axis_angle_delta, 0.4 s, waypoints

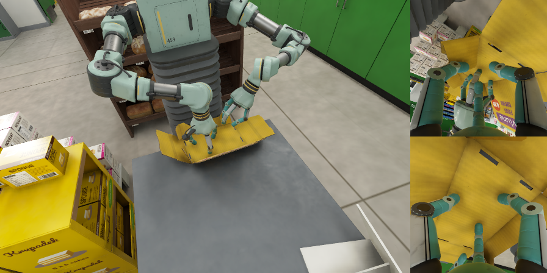R 471 -32 17, -1 0 -100, -100 -4 1, 76, tips 0 -46 147, 40 23 146, -39 23 147. L 418 86 55, 1 -59 -81, 46 72 -52, 42, tips 0 30 146, 24 -14 146, -26 -15 147. Base. Camera 1012 -132 640, -67 13 -73, 29 95 -10

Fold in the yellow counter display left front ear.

right position: 0.0 -0.1 -1.6; rotation: -0.43 -0.62 -0.66 0.7; gripper: 7.9; thumb: 0.0 -0.1 0.1; index: -0.4 -0.2 0.1; middle: -1.0 -0.2 0.2
left position: 0.9 0.9 0.8; rotation: 0.23 -0.61 -0.76 5.7; gripper: 4.3; thumb: 0.0 0.0 0.0; index: 0.2 -0.1 0.1; middle: 0.0 0.0 0.0
base: 0.0 0.0 0.0
